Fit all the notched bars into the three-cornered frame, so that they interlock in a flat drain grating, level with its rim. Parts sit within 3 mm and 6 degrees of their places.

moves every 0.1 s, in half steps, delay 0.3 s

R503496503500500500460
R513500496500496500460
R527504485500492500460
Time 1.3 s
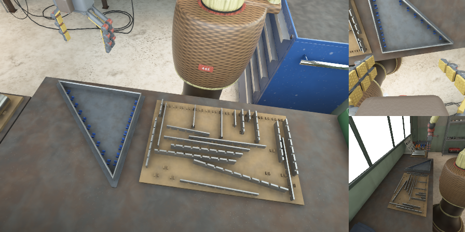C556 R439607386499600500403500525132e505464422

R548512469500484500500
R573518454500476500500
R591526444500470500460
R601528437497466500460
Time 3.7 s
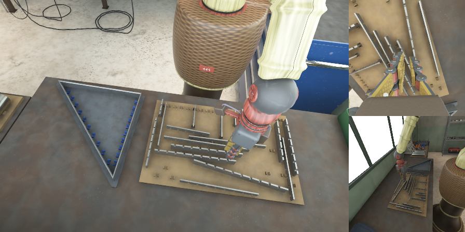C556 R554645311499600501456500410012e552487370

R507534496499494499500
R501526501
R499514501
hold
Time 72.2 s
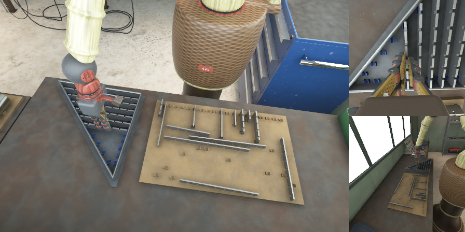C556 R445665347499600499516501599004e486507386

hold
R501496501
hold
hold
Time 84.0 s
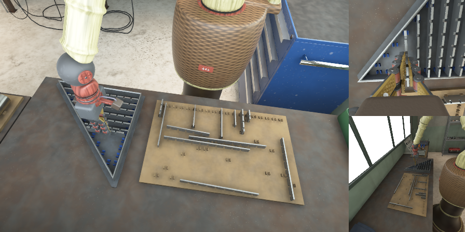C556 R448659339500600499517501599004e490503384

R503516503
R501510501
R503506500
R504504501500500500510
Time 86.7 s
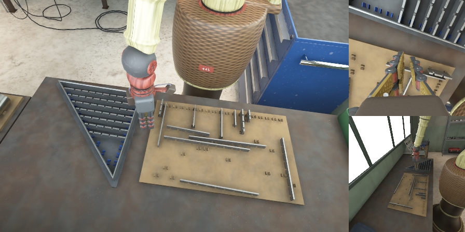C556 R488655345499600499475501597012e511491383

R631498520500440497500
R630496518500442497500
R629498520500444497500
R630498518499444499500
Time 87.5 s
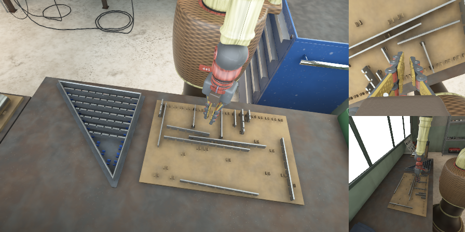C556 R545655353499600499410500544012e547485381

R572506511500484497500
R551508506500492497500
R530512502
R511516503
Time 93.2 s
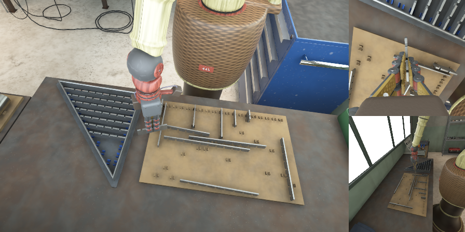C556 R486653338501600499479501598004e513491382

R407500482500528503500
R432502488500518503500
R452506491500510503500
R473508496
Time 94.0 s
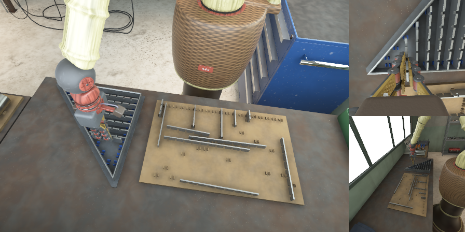C556 R451656331500600500516500599004e493503381

hold
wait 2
R506496500
hold
hold
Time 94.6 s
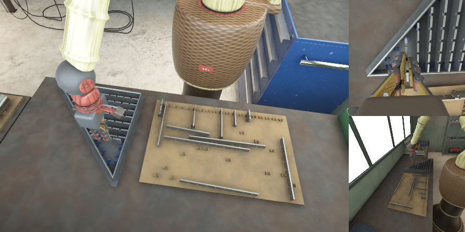C556 R450657331500600500516501599004e493504380

R503496503
hold
hold
R501502501
R501510501
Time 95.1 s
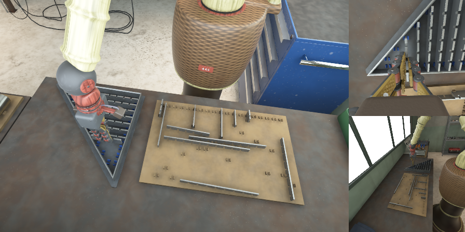C556 R451657331500600500516500599004e493504380

R501518501
R501522501
R503522503
R501520501
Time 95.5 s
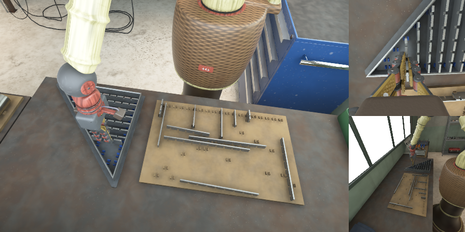C556 R450659331500600500516500599004e492505380

R503516503
R501512501
R503506500
R506504503500500500510
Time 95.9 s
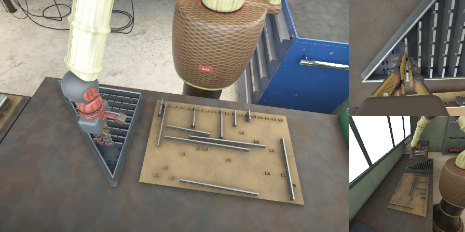C556 R450665331500600500516500599004e491509378

R504500501500500500506
hold
hold
hold
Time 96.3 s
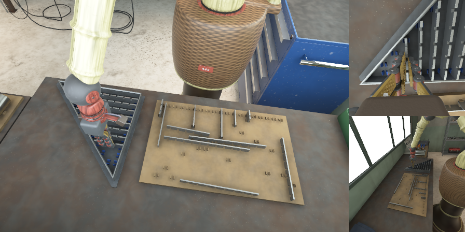C556 R450667331499600499516501599004e491511378

hold
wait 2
R503488503
R503480503
R501472501
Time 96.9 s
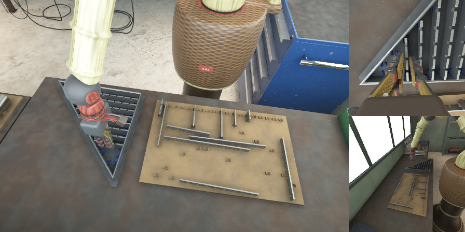C556 R451667331500600499516501599012e491511377

R504468504
R514462511500496500500
R528462523500488500500
R548468540500468500500
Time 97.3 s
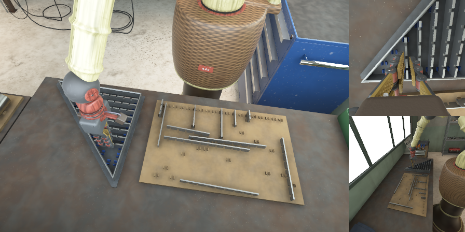C556 R451664331500600499516501599012e491509378

R565476557500446500500
R574486567500428500500
R576492569500416500500
R574496567501412499500
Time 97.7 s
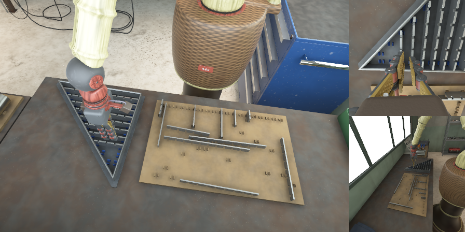C556 R456657336499600499504501600012e495501382

R573496563501412499500
R573498563501412499500
R574498567500412500500
R573500566500420500500
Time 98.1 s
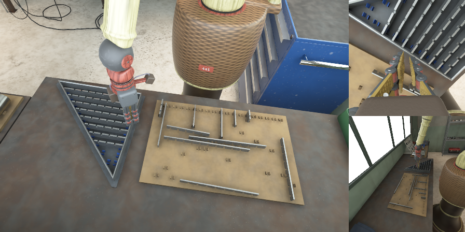C556 R472655350499600499448501585012e502492388

R570502563501430499500
R556504551501450499500
R541506539500472500500
R524512521500488500500
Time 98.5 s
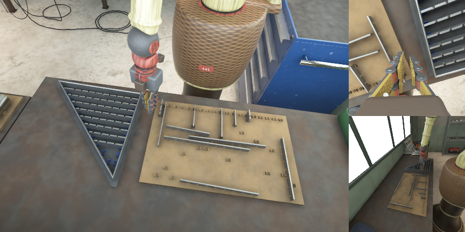C556 R487656364499600498407500537012e508487392

R511516511
R504510504501500499500
hold
hold
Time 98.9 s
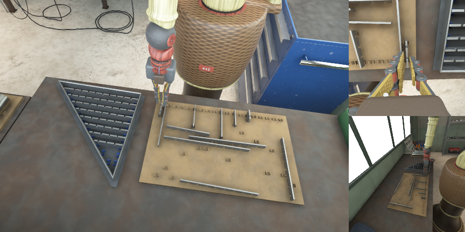C556 R496658373499600499401499513012e511487394

hold
hold
hold
R499498501
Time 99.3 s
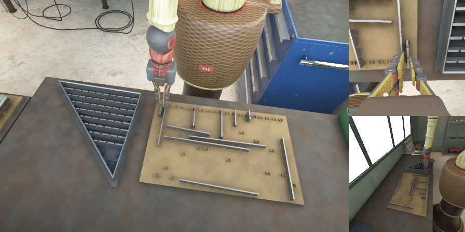C556 R497659373500600499401500512012e511488393

hold
hold
hold
R501508501
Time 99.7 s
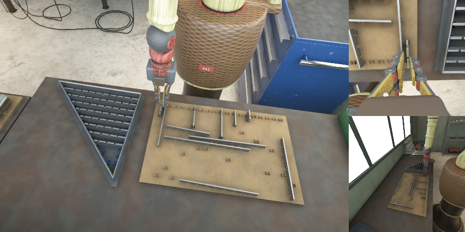C556 R496659373500600499401500513012e511489393

R499518501
R499518501
R499512499
R501508501
R501506504
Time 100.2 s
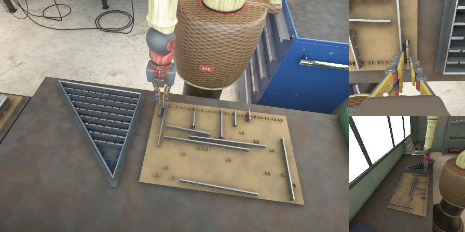C556 R496662373500600500401500513012e509491392

Re504508499
R501498501
hold
R501498501501500501488
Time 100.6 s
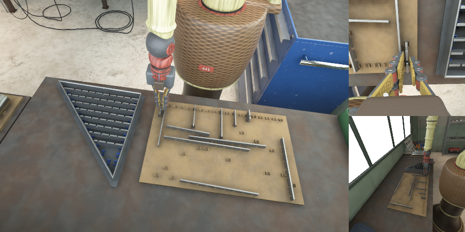C556 R496664373500600499401500512012e508493391

hold
hold
hold
hold
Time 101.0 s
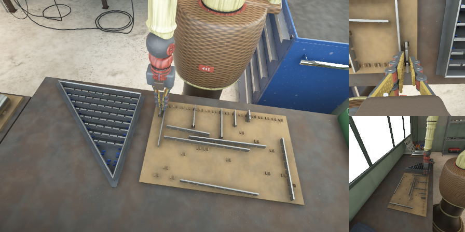C556 R496665373500600500401500513012e509493390

hold
hold
hold
hold
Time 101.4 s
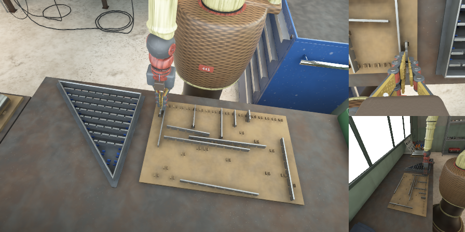C556 R496665373499600500401499513005e509493390

hold
R500482500
R500468500
R501458501
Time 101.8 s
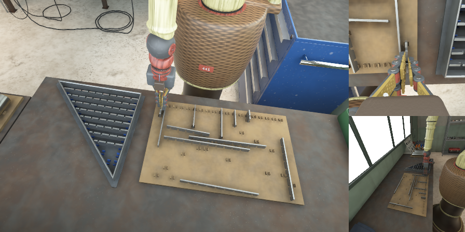C556 R496665373499600500401499513004e509493390

R500456500
R489460489500504500500
R475468471500514500500
R457478450500534500500
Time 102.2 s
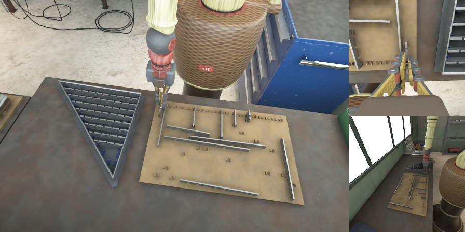C556 R496660373499600500401499513004e511489393

R444484434500554500500
R437490424499572501500
R433494423499582501500
R436496426499586501500
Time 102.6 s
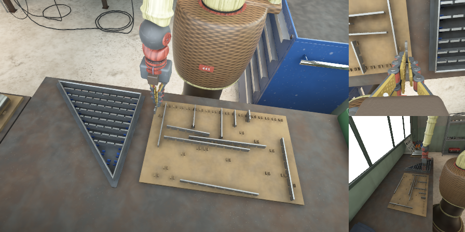C556 R491653367499600500403499525004e511485394

R437496427497588500500
R437496427497590503500
R437498424497588503500
R438500426499580501500
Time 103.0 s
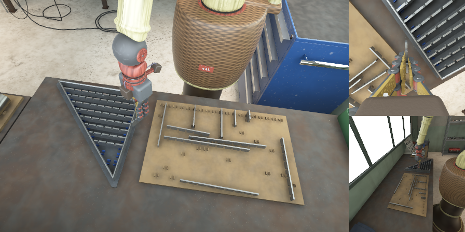C556 R477652350500600501433499574004e506490388

R441500429499568501500
R452502443499548501500
R466504460499528501500
R482508479499514501500
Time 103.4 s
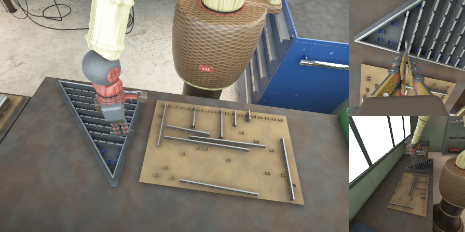C556 R463652333500600500491500600004e500497381

R493508490
R501506499
hold
hold
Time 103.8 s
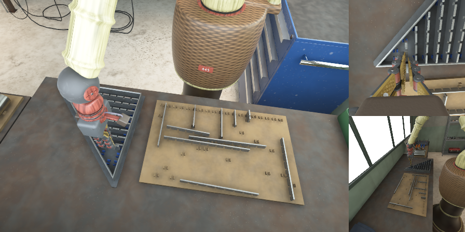C556 R454654323500600500516500599004e496504377

R501496501
R501498501
R500504500499500499500
R500510500
R501516501
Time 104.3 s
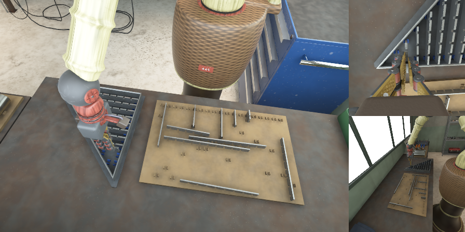C556 R454656323499600500516500599004e496505376

R503520503499498501500
R503522503
R501522501
R501518501
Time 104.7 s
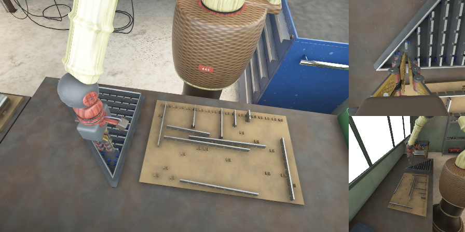C556 R454658323500600499516501599004e495508376

R503512500
R504506501
R504502501500500500510
R504500501500500500506
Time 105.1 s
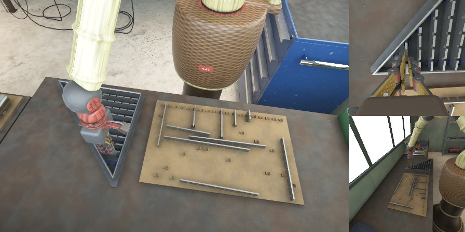C556 R454664323500600499516501599004e494511375

hold
hold
hold
hold
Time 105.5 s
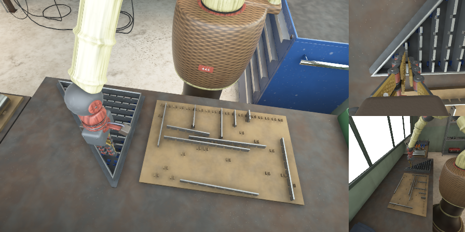C556 R454665323500600499516501599006e494513374

hold
hold
hold
hold
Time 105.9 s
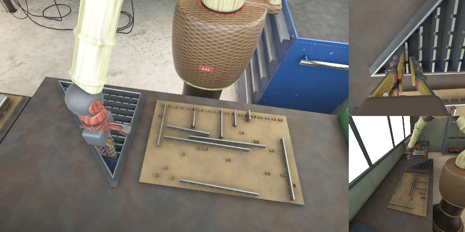C556 R454666323500600499516501599012e494513374

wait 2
R503478503
R506464503
R516456504
R532462510
R554470517500492500500
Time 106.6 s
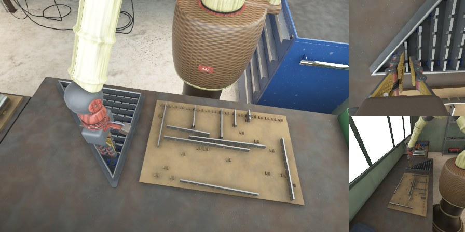C556 R454663323500600499516501599012e494512374

R576478523500482500500
R600486531500474500500
R614490536500466500500
R621494541501458499500
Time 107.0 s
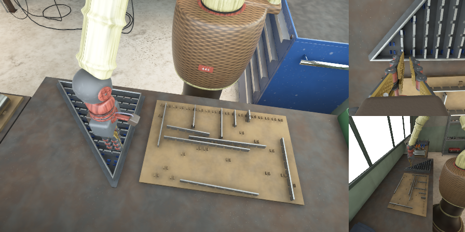C556 R463656325500600499512501599012e499503377

R621496538501454499500
R621498538501452499500
R623498539501450499500
R621496541500446497500
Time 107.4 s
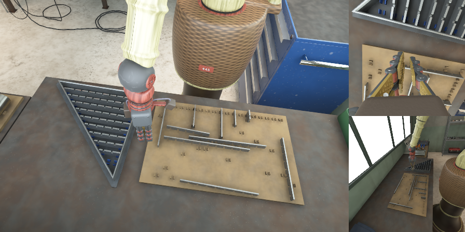C556 R487655333499600499484501599012e511495379

R620496539500446497500
R620498539500446497500
R621498538500446500500
R618498538500446500500
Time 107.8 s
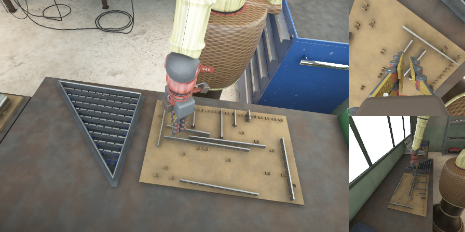C556 R513655341500600499448501586012e525489380

R618498538500448497500
R620498539501450496500
R618496538501452499500
R618498538501456499500
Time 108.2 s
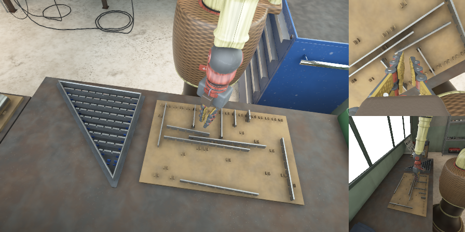C556 R540655350499600499419500558012e542486381

R614498536500460497500e580504519
R602500532500468497500
R583504528500476497500
R562506520500486497500
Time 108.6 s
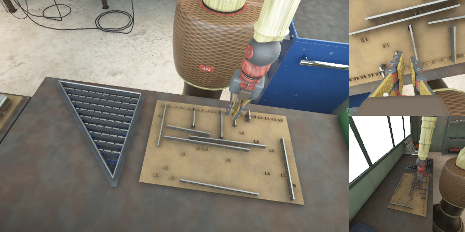C556 R566655358499600499404499528012e560485383

R544510513
R525512506
R511514503501500499500
R503508503
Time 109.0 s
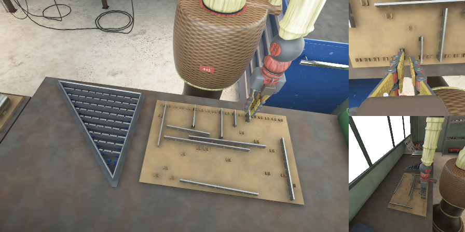C556 R582657364500600499401500512012e573486387

hold
hold
hold
hold
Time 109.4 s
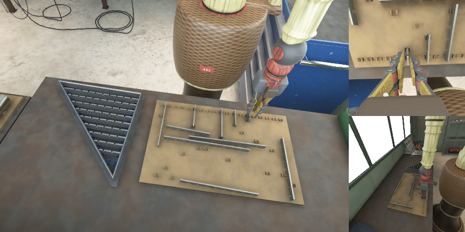C556 R585660364500600500401500512012e576488386

R497498503
R496498501
hold
hold
hold
